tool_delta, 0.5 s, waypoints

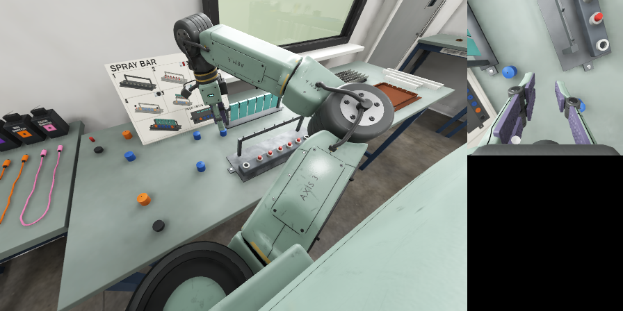R -45 322 445, 18 98 2, 12 0 -99, 30. Base. Camera 454, 0 74 67, 100 0 0

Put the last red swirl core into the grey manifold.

R304473486498477528500 B500500500
